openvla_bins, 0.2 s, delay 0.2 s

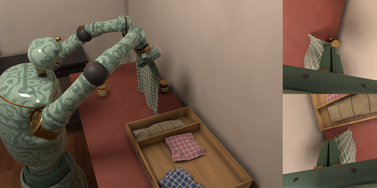R 74 -99 1127, 47 76 45, -85 53 -1, 2. L -23 -244 1319, 30 49 82, 85 -52 1, 2. Base. Camera 906, -1 -80 -60

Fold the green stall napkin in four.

121 138 133 127 125 131 2 123 138 133 128 126 131 0 128 128 128
